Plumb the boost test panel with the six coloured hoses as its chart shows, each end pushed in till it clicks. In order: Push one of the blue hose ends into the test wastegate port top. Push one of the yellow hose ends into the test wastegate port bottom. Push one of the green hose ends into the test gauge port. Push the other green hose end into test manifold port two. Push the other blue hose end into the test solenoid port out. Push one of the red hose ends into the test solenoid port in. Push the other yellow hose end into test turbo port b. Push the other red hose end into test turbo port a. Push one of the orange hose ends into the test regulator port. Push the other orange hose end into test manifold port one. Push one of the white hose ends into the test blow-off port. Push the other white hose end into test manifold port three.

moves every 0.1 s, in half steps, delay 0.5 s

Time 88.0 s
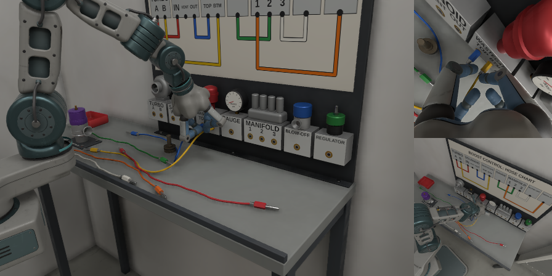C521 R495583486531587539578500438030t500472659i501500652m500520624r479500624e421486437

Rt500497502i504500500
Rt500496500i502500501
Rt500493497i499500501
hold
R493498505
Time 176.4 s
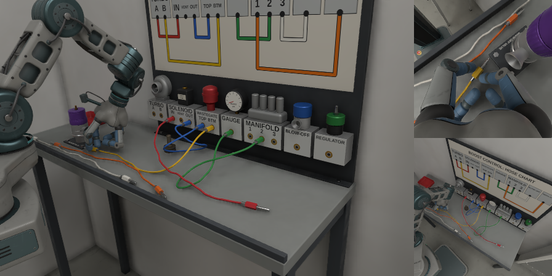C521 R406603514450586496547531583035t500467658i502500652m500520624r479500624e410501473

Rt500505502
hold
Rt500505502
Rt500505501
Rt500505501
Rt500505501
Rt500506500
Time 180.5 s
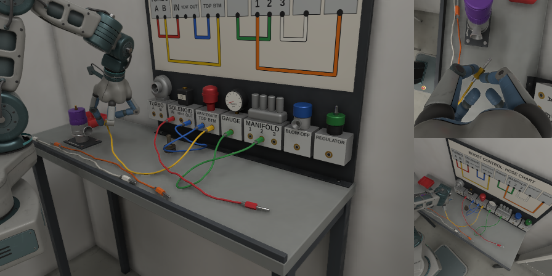C521 R420581512473592529595522520027t500474662i502500652m500520624r479500624e394487452

R539502503499536492500
R538504505499538494500
R538506507501538494500
R538508509501536492500
R535510512499536492500
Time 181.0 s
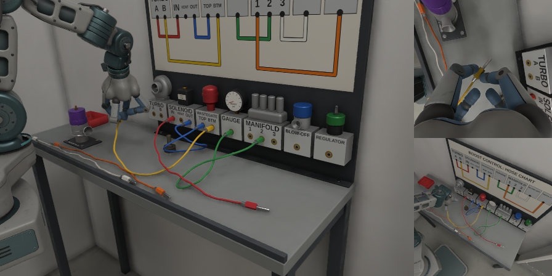C521 R431579512490593535598516487027t500474662i502500652m500520624r479500624e390486449

R529512515499536492500
R523512514499536494500
R514510512501532494500
R510506510501522494500
R505504507500510498500
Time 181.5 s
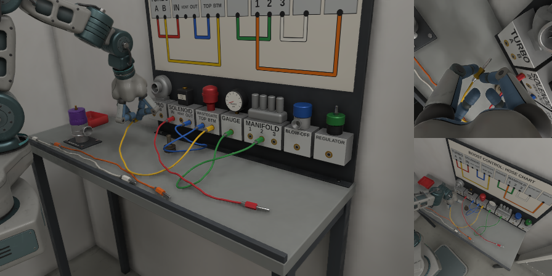C521 R442580514507593535588510454027t500474662i502500652m500520624r479500624e389487451

hold
hold
R500500498
hold
hold
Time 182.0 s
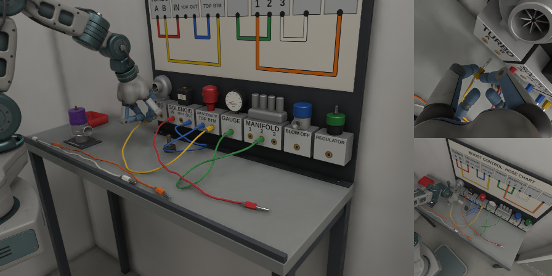C521 R448583517522593531572506431027t500474662i502500652m500520624r479500624e388488454

hold
R505498503
R507496507500498500500
R512494508
R514494512500496502500
R512496512e510508512
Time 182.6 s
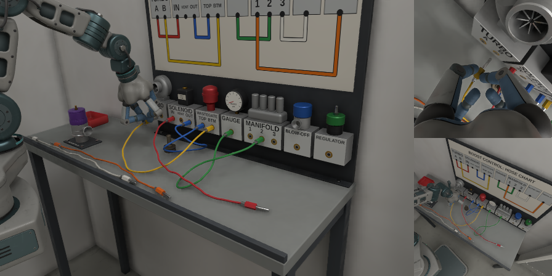C521 R449583517522593530571506430027t500474662i502500652m500520624r479500624e388488455

R510500512
R508500511503500495500
R510500510509502492500
R510500508516502487500
R507500507520502484500
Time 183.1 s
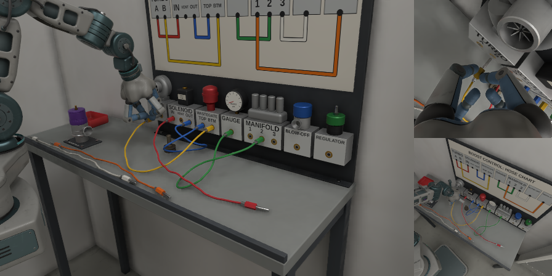C521 R451582519521593531572506431027t500474662i502500652m500520624r479500624e390488456

R507500507518500485500
R507500507512500488500
R505500505507502493500
R505498503504502497500
hold
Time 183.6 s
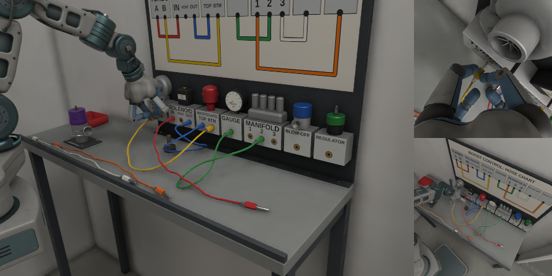C521 R453583522525590536572507431027t500474662i501500651m500520624r479500624e390489457

hold
R502500502
hold
R505500503
R507500505
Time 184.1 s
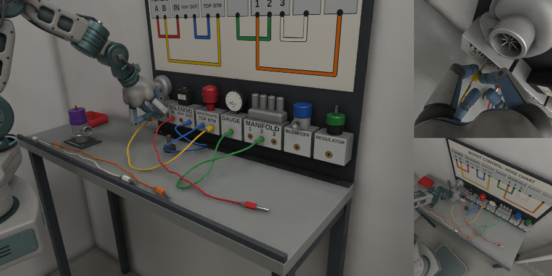C521 R454582523533584544573507432027t500474662i501500651m500520624r479500624e388489455

R509500506
R509500506
hold
hold
hold
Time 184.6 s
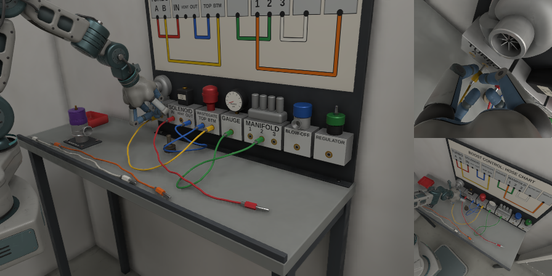C521 R454582523533584544573508432027t500474662i500500651m500520624r479500624e388489455

Rt500495499i503500502
Ri505500503
R502500502t500495499i505500504
Rt500495499i502500501
Rt500495498i499500499
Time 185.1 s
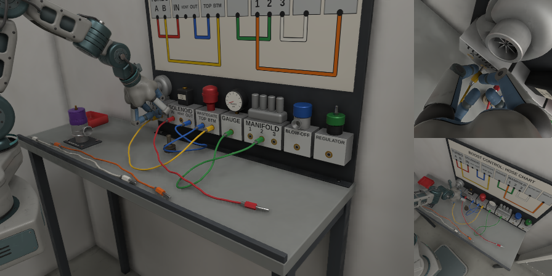C521 R455582524533584544573508432027t500474662i500500650m500520624r479500624e389489456

R500500500t500497498i498500498
Rt500500498i498500499
Rt500502499
Rt500503499
hold
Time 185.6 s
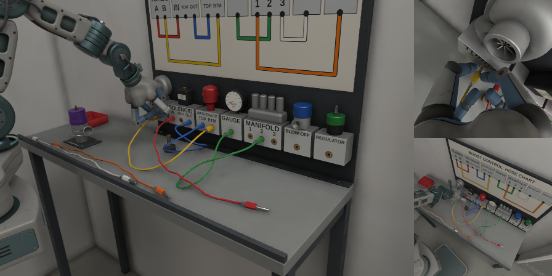C521 R456582525533584544573508432034t500468661i504500653m500520624r479500624e389489456

hold
R497500496500498500500
R495502493500496500500
R490504488500494500500
R485506482500494500500i499500499
R480506481500492500500
R481504483498492500500i498500498
R483504487498494500500i497500498
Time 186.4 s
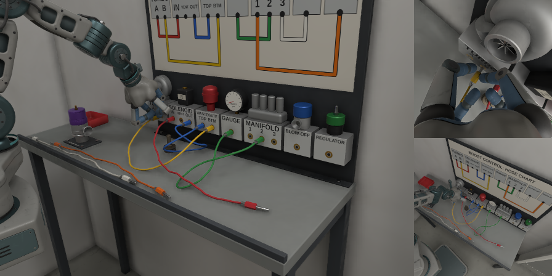C521 R455582524533584544573508432033t500469658i502500652m500520624r479500624e389489456

R489504494500496500500i497500498
R495502497500498500500i499500500
Ri500500501
R500500500i502500502
Ri503500503
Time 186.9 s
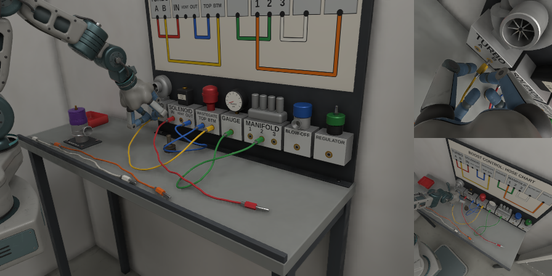C521 R452584520530584546577507436033t500469658i502500651m500520624r479500624e387488453

Rt500512500i504500504
Rt500509502i505500504
Rt500509502i506500503
Rt500513499i507500502
Rt500512499i507500501
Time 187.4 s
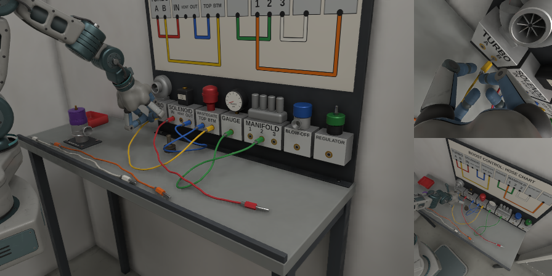C521 R450584519529584546578507438033t500469658i500500651m500520624r479500624e386487452

Rt500513498i506500500
Rt500517495i504500500
Rt500522491i501500501
Rt500527486i498500501
Ri493500499
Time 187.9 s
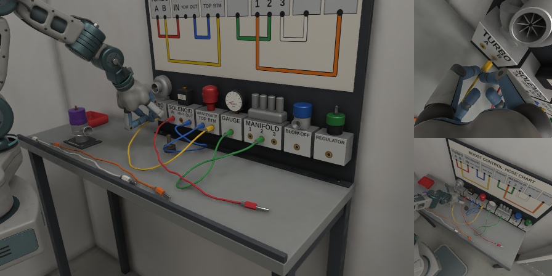C521 R450584519529584546578507438022t500480661i503500652m500520624r479500624e386487452

hold
Rt500512493i497500500
Rt500514492i498500500
Rt500517491
Rt500523487i501500501
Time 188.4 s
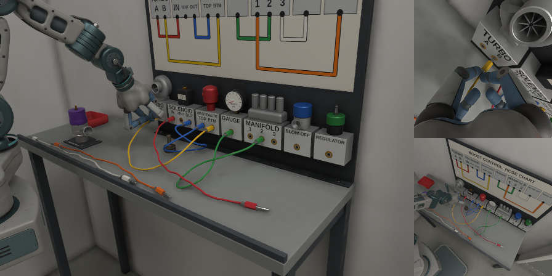C521 R450584519529584546578507438020t500481663i504500652m500520624r479500624e386487452

R502498502t500526485i503500502
R505496505i504500502
R508496509
R512498512
R515498518
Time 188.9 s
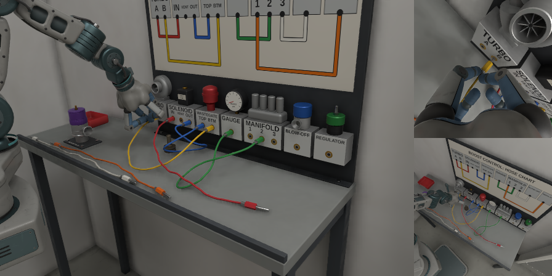C521 R450584519529584546578507438021t500481661i500500651m500520624r479500624e386487452

R520496521
R523496524
R525498524
R523498524t500516493i509500506
R518498519t500522490i511500507
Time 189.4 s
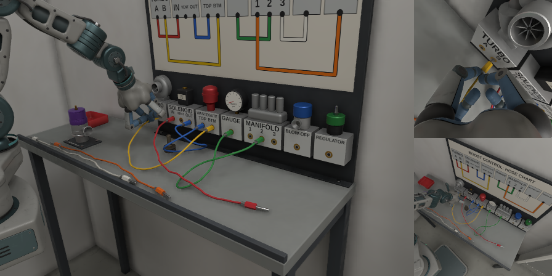C521 R450584520528584546578507438020t500482661i499500649m500520624r479500624e387488453

Ri514500508
R513498514t500524488
R507498507t500526486
R502496502t500526485i514500509
R500496498
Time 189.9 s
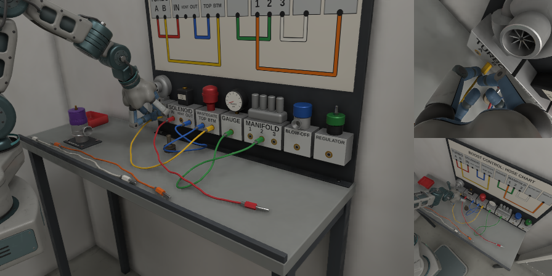C521 R453584523528585545579507439020t500481661i496500647m500520624r479500624e390488455

R497498496
R497498496
hold
R500498498
hold
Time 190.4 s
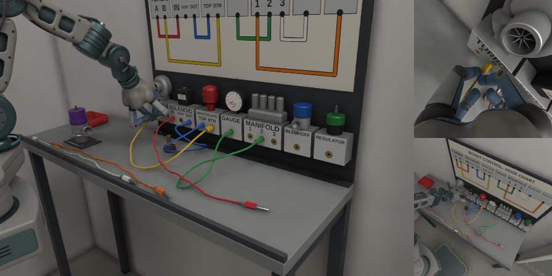C521 R453584522528584546579507439020t500482661i497500647m500520624r479500624e389488454

Rt500495499i502500502
Rt500491498i504500504
Rt500491498i506500505
Rt500491497
Rt500486499i502500501
Rt500487501i499500499
Rt500492502i497500497
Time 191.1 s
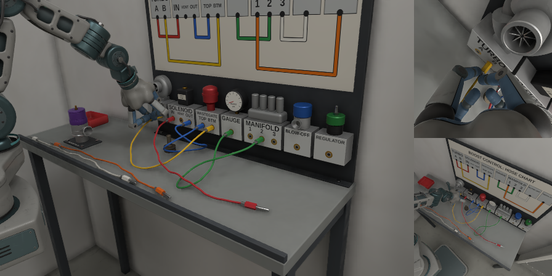C521 R452584522529584546578507438021t500481661i498500648m500520624r479500624e388488454

Ri496500496
Ri496500495
Ri497500497
Rt500502500i501500501
Rt500504499i503500504
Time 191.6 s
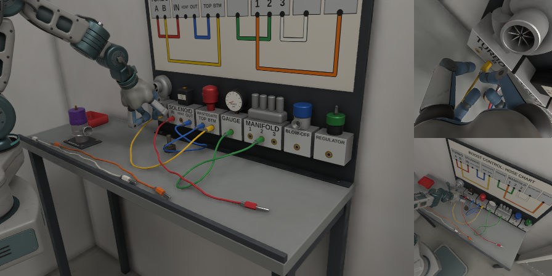C521 R452583522529584546578507438039t500463658i502500652m500520624r479500624e388488454

Rt500505499
R500498498t500504499i503500504
R495490495i503500504
R493482485i504500504
R496472464500502500500i502500502
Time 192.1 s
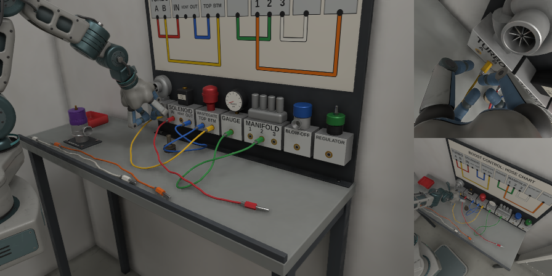C521 R452583522529584546578507438041t500461660i498500647m500520624r479500624e388488454

R503468440500506502500t500501499i500500499
R516472422503516504500i498500498
R529480411505526505500
R538488408505530505500t500501500
R544492407505532505500
